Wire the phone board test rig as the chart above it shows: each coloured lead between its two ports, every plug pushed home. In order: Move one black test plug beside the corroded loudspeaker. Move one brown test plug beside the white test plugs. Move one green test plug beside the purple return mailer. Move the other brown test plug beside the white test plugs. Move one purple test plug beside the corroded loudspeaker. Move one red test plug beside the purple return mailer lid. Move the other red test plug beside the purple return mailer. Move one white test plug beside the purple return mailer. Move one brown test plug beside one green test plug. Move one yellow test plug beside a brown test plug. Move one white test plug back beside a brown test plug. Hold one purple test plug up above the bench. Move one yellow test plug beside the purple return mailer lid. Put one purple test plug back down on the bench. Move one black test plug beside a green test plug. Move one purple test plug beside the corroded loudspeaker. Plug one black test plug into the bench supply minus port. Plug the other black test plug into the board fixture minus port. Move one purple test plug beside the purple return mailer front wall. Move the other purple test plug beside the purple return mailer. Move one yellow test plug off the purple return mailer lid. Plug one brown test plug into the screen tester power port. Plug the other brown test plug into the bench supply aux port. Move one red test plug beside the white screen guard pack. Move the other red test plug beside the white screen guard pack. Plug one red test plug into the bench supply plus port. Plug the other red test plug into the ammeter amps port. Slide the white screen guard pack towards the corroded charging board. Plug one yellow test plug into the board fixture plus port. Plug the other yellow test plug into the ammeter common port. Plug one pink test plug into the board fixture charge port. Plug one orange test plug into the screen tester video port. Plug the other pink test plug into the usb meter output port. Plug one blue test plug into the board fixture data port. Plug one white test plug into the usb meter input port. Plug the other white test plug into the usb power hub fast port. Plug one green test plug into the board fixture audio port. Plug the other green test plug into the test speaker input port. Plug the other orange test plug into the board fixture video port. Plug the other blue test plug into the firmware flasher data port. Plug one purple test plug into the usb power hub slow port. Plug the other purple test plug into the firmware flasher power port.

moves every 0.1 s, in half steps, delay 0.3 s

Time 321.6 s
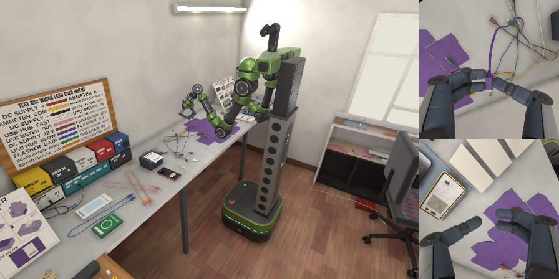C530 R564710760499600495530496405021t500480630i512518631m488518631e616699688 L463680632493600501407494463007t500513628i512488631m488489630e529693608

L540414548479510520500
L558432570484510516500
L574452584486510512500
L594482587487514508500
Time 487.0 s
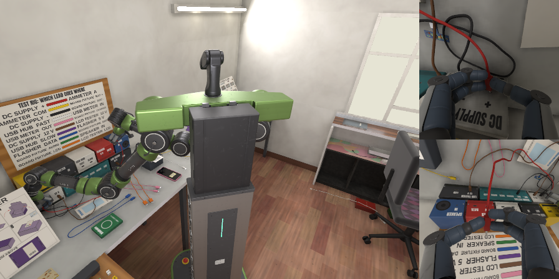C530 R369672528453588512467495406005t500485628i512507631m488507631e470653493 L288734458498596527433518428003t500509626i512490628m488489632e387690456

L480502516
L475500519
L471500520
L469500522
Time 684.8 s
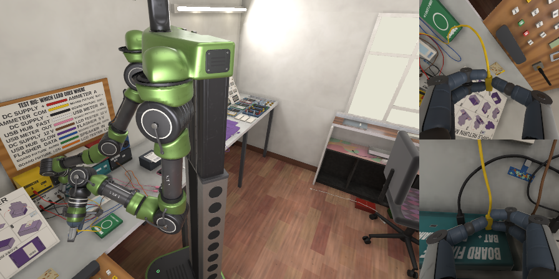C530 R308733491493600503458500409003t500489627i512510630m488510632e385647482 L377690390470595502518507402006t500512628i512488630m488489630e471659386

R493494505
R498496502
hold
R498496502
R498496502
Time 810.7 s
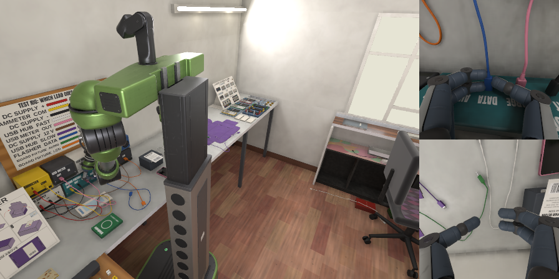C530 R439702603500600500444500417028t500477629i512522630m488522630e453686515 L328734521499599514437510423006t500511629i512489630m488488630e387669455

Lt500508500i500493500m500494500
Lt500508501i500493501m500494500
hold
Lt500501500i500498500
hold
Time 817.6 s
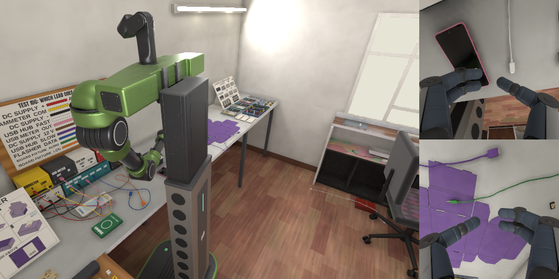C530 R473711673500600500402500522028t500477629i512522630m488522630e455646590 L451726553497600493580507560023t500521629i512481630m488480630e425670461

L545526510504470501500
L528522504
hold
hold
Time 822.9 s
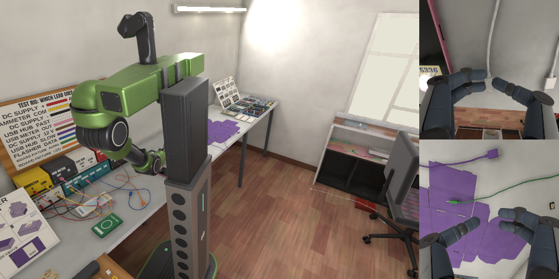C530 R473711672500600500402500522028t500477629i512522630m488522630e455647589 L460738560500600495560504580008t500513627i512488630m488488630e430666466

L501414496t500495498i500504498m500504498
L501432496504500501500m500505498
L500458498t500494497i500505497m500506497
Lt500496498i500504498m500505498
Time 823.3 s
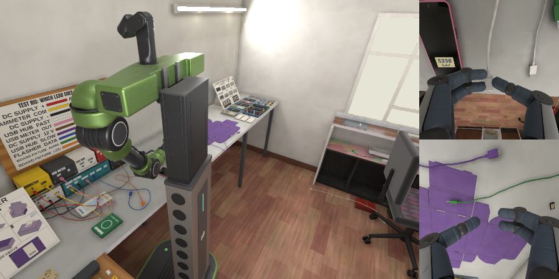C530 R473711672500600500402500522028t500477629i512522630m488522630e455647589 L460724560500600499560501580007t500513628i512488630m488488630e430668463

hold
hold
L501498496
hold
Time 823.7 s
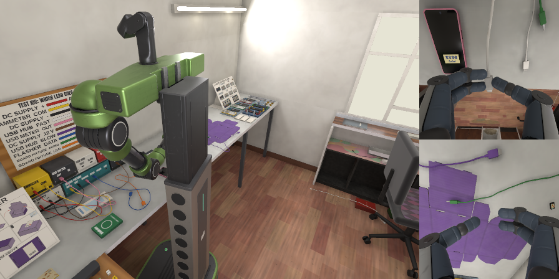C530 R473711672500600500402500522028t500477629i512522630m488522630e455647590 L460718561500600500560500580007t500512628i512488630m488488630e429669462

hold
R501494496 L500496498
R501486496e501484504 L502488498e501486504
R501472496e501470504 L502474498e501472504
R502456496e501454504 L502458498e501456504
R502442496e501446504 L501442496e501448504
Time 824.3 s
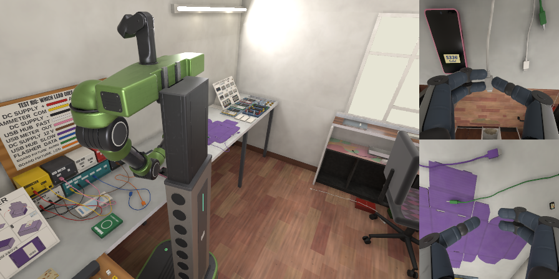C530 R473711672500600500402500522028t500477629i512522630m488522630e455647589 L460717560500600500560500580007t500512628i512488630m488488630e429669462

R502436496e502442502 L501436496e501444504
R501434496e499442504 L501434496e501442504
R501438496e499440504 L500440498e501442504
R501444496e499440504 L502444498e501442504
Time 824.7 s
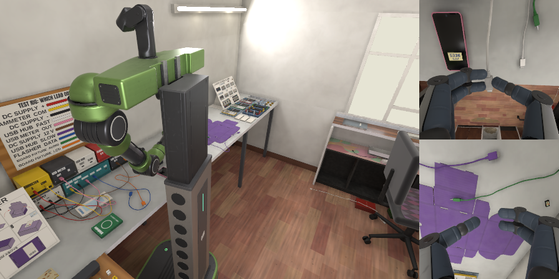C530 R473704672500600500402500522028t500477629i512522630m488522630e455642589 L460710560500600500560500580007t500512628i512488630m488488630e430664462

R501444496e501440504 L502446498e501442504
R501444496e501440504 L502446496e501442504
R502442496e501440504 L501444496e501442504
R502444496e501438504 L501446496e499442504
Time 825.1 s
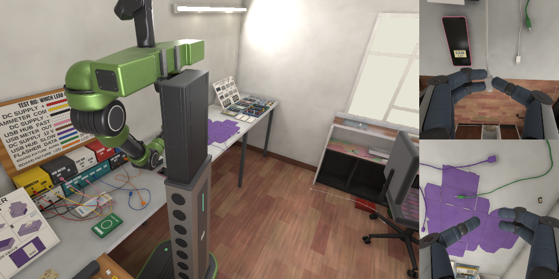C530 R473695672500600500402500522028t500477629i512522630m488522630e455633589 L460701560500600500560500580007t500512628i512488630m488489630e430655462

R502442496e501438504 L501444496e501442504
R501444496e501438504 L500446498e501442504
R501444496e499438504 L500444498e501442504
R501444496e499438504 L500444498e501442504
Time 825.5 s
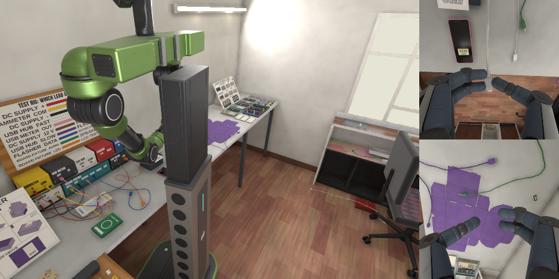C530 R473686672500600500402500522028t500477629i512522630m488522630e455625589 L460692560500600500560500580007t500512628i512488630m488489630e430646462

R501444496e501438504 L502444496e501442504
R501448496e501438504 L502448496e501442504
R501456496e501438506 L502458496e501444504
R502470496e501452506 L501472496e501458504
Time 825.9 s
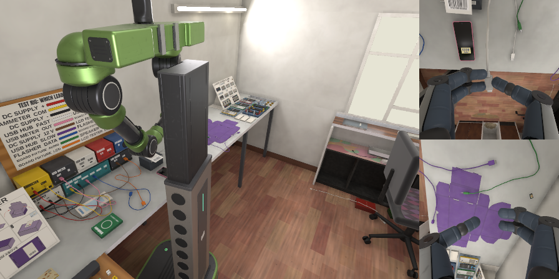C530 R473678672500600500402500522028t500477629i512522630m488522630e455616589 L460684560500600500560500580007t500512628i512488630m488489630e429637462

hold
hold
hold
hold
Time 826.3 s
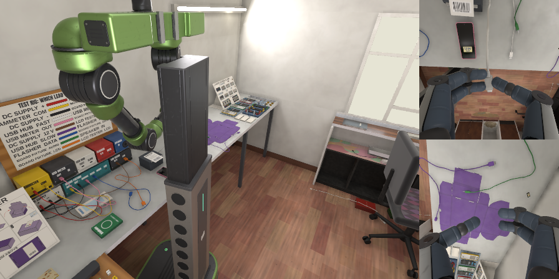C530 R473671672500600500402500522028t500477629i512522630m488522630e455607589 L460677560500600500560500580007t500512628i512488630m488489630e430629462

B497500500
R501496494 B487498500
L504498497 B472496500
B458495500
B448494500
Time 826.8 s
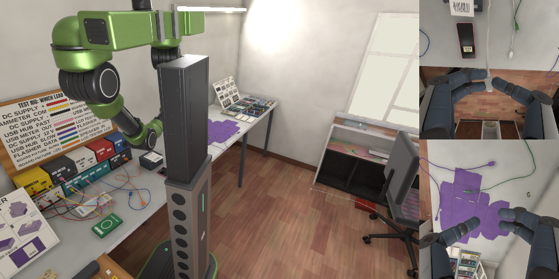C530 R473671672500600500402500522028t500477629i512522630m488522630e455606589 L460677560500600500560500580007t500512628i512488630m488489630e430628462

B441493500
B438492500
B439492500
B445493500
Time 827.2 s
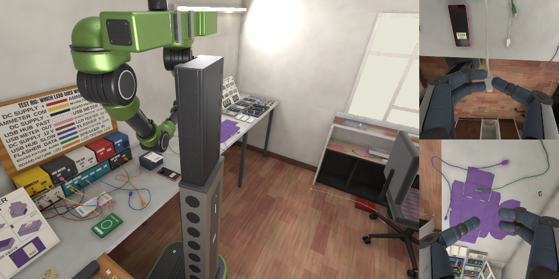C530 R492671668500600500402500522028t500477629i512522630m488522630e471607586 L479677556500600500560500580007t500512628i512488630m488489630e446628458

B455495500
B467496500
B481497500
B493497500
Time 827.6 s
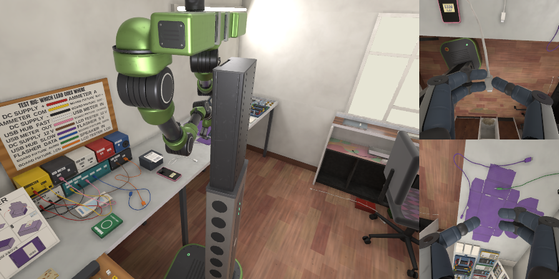C530 R517670663499600500402499522028t500477629i512522630m488522630e495606580 L504677551499600500560500580007t500512628i512488630m488489630e470628453

B498492500
B496482500
B493472501
B491464500
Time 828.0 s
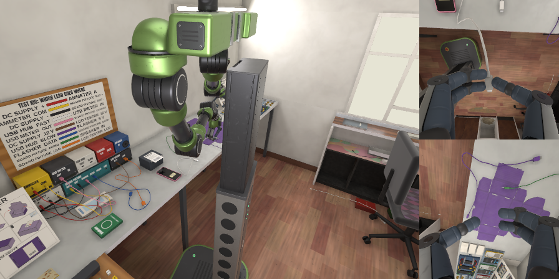C530 R524670661499600500402499522028t500477629i512522630m488522630e505606579 L511677549499600500560500580007t500512628i512488630m488489630e480628451

B489458500
B487454500
B487453501
B489455500
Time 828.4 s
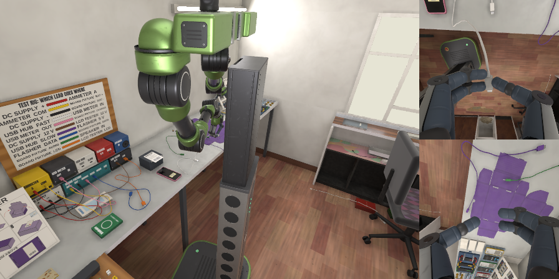C530 R528670670500600500402500522028t500477629i512522630m488522630e511606588 L515677558500600500560500580007t500512628i512488630m488489630e486627461

B490460500
B492467500
B494475501
B496485500
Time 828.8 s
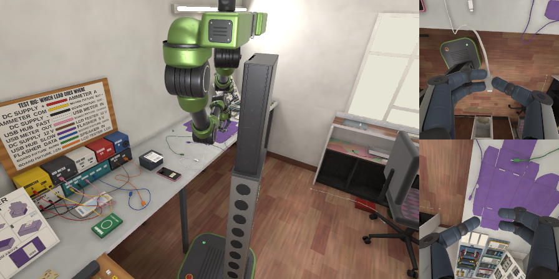C530 R542671689500600500402500522028t500477629i512522630m488522630e522606604 L529677578500600500560500580007t500512628i512488630m488489630e497628477

hold
hold
hold
hold
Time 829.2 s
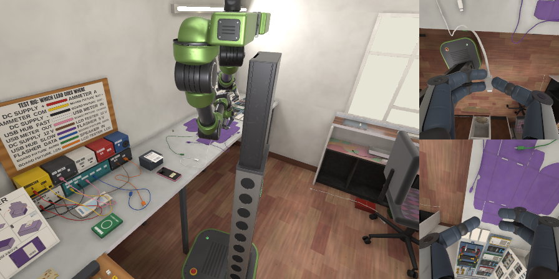C530 R547671698500600500402500522028t500477629i512522630m488522630e528607613 L534677586500600500560501580007t500512628i512488630m488489630e503628486

hold
hold
hold
hold
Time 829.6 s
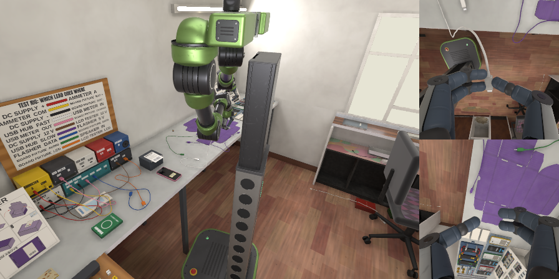C530 R546670696500600500402500522028t500477629i512522630m488522630e528607613 L533677584500600500560500580007t500512628i512488630m488489630e503628486

hold
hold
hold
hold
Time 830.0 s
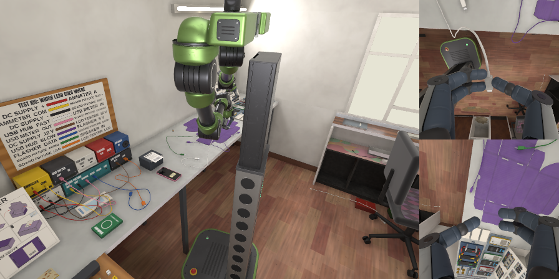C530 R547671697500600500402500522028t500477629i512522630m488522630e528606614 L534677585500600500560500580007t500512628i512488630m488489630e503628486

hold
hold
hold
hold
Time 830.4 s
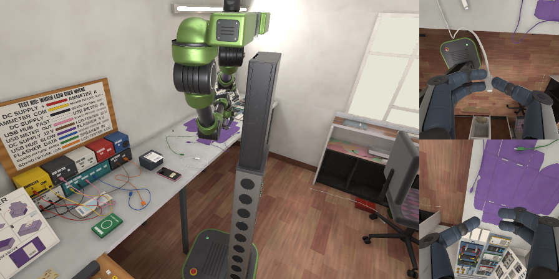C530 R546670697500600500402500522028t500477629i512522630m488522630e528606614 L533677585500600500560500580007t500512628i512488630m488489630e503628486

hold
hold
hold
hold
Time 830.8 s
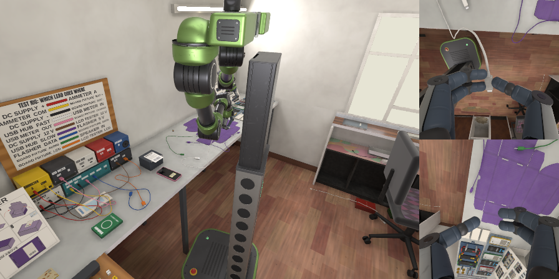C530 R546671697500600500402500522028t500477629i512522630m488522630e528606614 L533677585500600500560500580007t500512628i512488630m488489630e503628486

hold
hold
hold
hold
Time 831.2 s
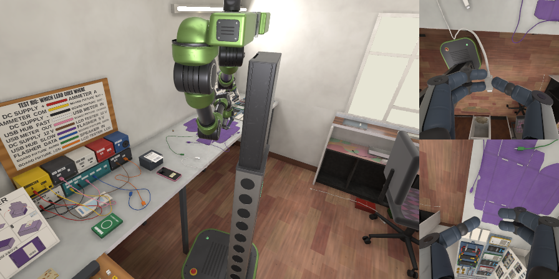C530 R546671697500600500402500522028t500477629i512522630m488522630e528606614 L533677585500600500560500580007t500512628i512488630m488489630e503628486

hold
hold
hold
hold
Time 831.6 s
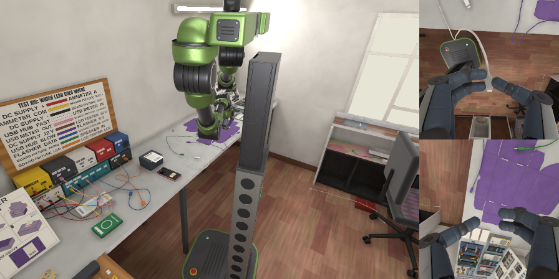C530 R546671697500600500402500522028t500477629i512522630m488522630e528606614 L533677585500600500560500580007t500512628i512488630m488489630e503628486

L488498482
R499498492 L470498466
R491502479500498500500 L443498438
R479510461500496500500 L422498417
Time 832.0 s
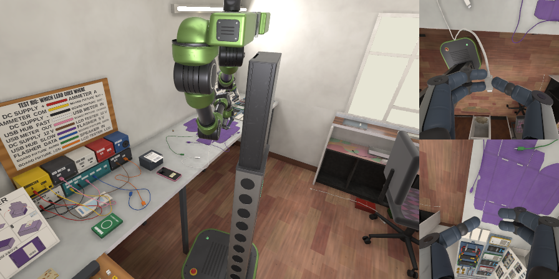C530 R546671697500600500402500522028t500477629i512522630m488522630e528606614 L533677585500600500560500580007t500512628i512488630m488489630e503628486

R462520435500492500500 L404498399
R447530409500490500500 L393498387t500495498i500505498
R434538387500488500500 L388500381t500494497i500506497m500506497
R427542376500486500500 L384500380
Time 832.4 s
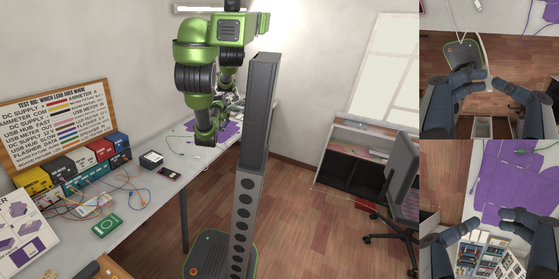C530 R545672694500600500402500520028t500477629i512522630m488522630e528610611 L524677576500600500560500580007t500512628i512488630m488489630e499633478

R427542376500486500500 L386500381m500507497
R434540387500486500500 L386498381
R447532409500490500500 L386498381
R460524432500492502500 L384498380
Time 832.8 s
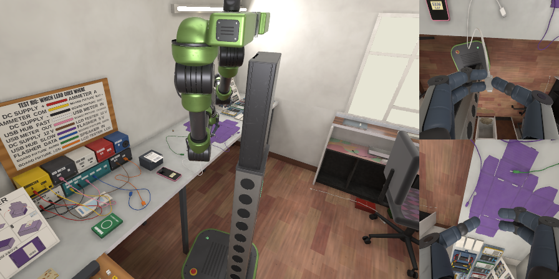C530 R534678676500600500401500514028t500477629i512522630m488522630e523626595 L506677557500600501559499580007t500512628i512489630m488489630e492641461

R477512459 L384500380
L386500382
R497500490498498500500 L392500387
R501500496 L402500397
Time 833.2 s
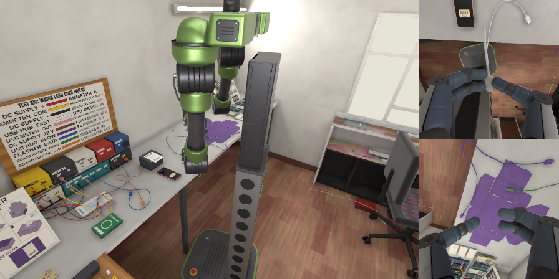C530 R525683662500600501400500508028t500477629i512522630m488522630e521635579 L487676538500600501559499580006t500512628i512489630m488489631e489645444

L420500415
L442500436
L465498461
hold
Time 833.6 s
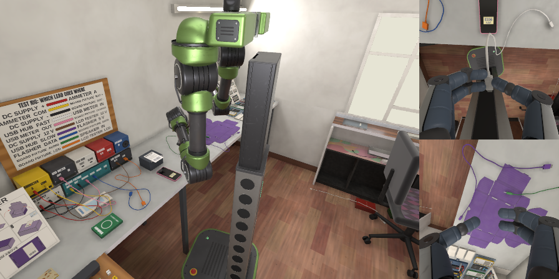C530 R524684661500600500400500507028t500477629i512522630m488522630e521636577 L470676521501600501559499580006t500512628i512489630m488489631e492645431

Lt500496498i500504498m500505497
hold
hold
Lm500505498
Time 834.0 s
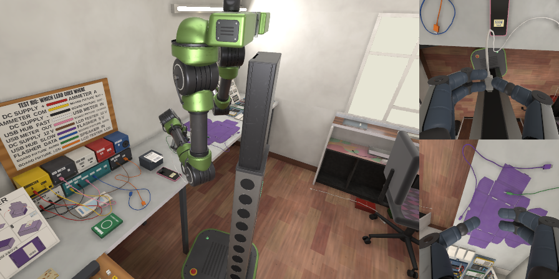C530 R524684661500600500400500507028t500477629i512522630m488522630e521636577 L464676514500600500560500580006t500512628i512489630m488489631e494645428

hold
B498497500
B493490500
B485478500
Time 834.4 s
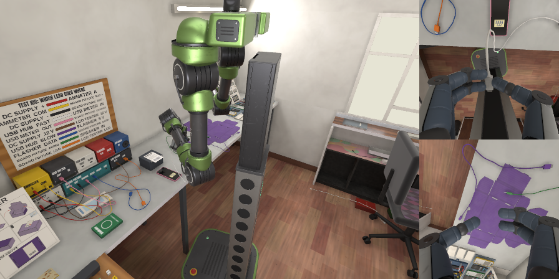C530 R524684661500600500400500507028t500477629i512522630m488522630e521636577 L464676514500600500560500580007t500513628i512489630m488489631e494645428

B477467500
B470458500
B466452499
B463449499
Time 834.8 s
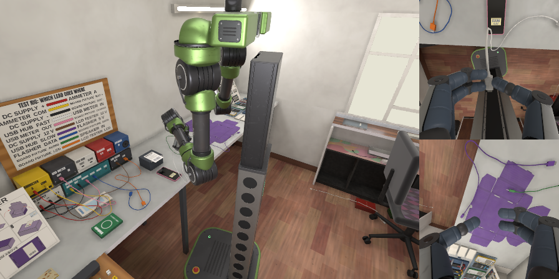C530 R529683664501600500400501507028t500477629i512522630m488522630e525636580 L468676518501600500560499580007t500513628i512489630m488489631e498645431

L500500500 B464449500
B466452500
B470458500
B476466500
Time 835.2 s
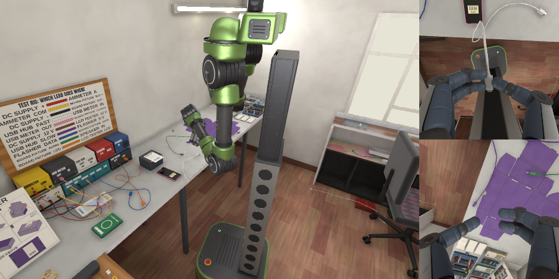C530 R552684680500600500400500507028t500477629i512522630m488522630e545636594 L491676534500600500560500580007t500513628i512489630m488489631e517645444

B483476500
B491487499
hold
hold
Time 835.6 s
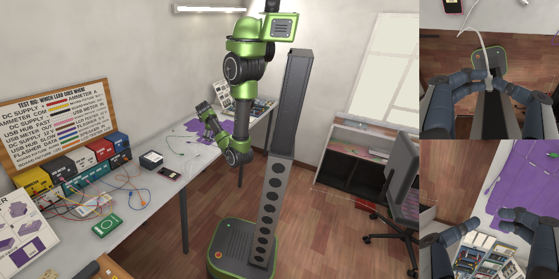C530 R568684691500600499400500507028t500477629i512522630m488522630e562636606 L507676545500600500560501580007t500513628i512489630m488489631e535645457

hold
hold
hold
hold
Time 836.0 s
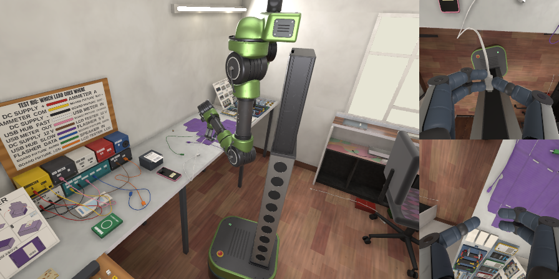C530 R569684692500600500400500507028t500477629i512522630m488522630e566637608 L508676546500600500560500580007t500513628i512489630m488489631e539645460

hold
hold
hold
hold
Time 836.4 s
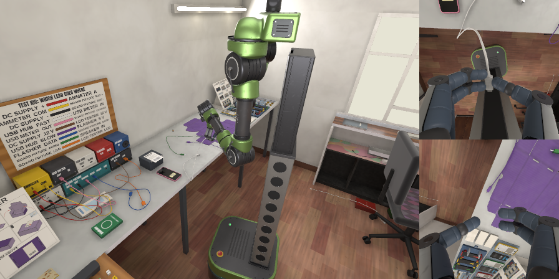C530 R569684693500600500400500507028t500477629i512522630m488522630e566636609 L509676547500600500560500580007t500513628i512489630m488489631e538645460

hold
hold
R501500496502502500500
R490504481506510503500i500499500m500499500
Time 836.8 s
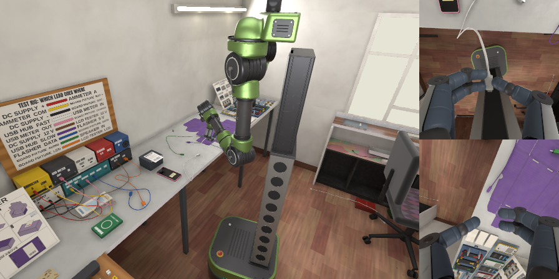C530 R569684692500600500400500507028t500477629i512522630m488522630e566636609 L508676546500600500560500580007t500513628i512489630m488489631e538645460

R477510461514518504500
R458520436517526508500
R444532414519530510500
R430542400520532517500
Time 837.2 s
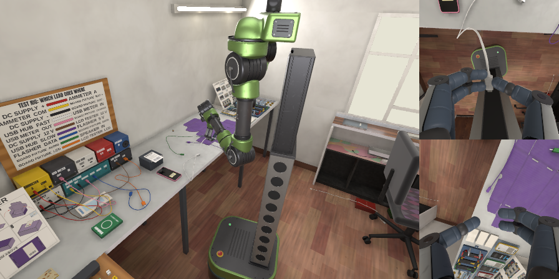C530 R569685691499600501400499510027t500477629i512522630m488522630e566637608 L509676547500600500560500580007t500513628i512489630m488489631e538645460

R423548391523534521500
R416550384525540527500
R413550378522546531500
R408550371518556535500
